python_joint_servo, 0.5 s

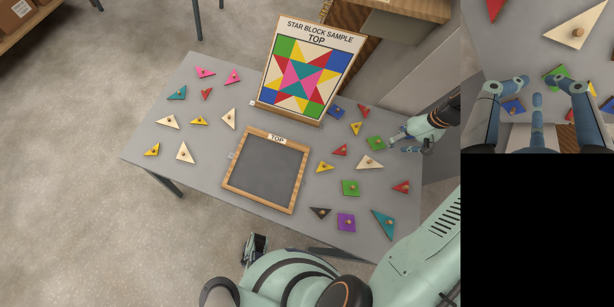R joints 21 47 80 3 46 -81, 537 -212 57, -1 -1 -100, 51 86 -1, 30, tips 0 -23 147, 20 11 147, -20 12 147. Torso joints 287. Base. Head 21 67. Camera 26 232 714, 37 14 -92, 36 -93 0
arm.servo_j([0.360, 0.828, 1.400, 0.044, 0.804, -1.418])
arm.gripper.move(0.030)
arm.move_thumb(0.000, -0.023, 0.147)
arm.move_index(0.020, 0.011, 0.147)
arm.move_middle(-0.020, 0.012, 0.147)
torso.move(0.287)
base.move(0.000, 0.000, 0.000)
head.move(0.366, 1.167)

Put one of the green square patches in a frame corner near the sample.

arm.servo_j([0.340, 0.826, 1.402, 0.044, 0.804, -1.398])
arm.gripper.move(0.031)
arm.move_thumb(0.000, -0.024, 0.147)
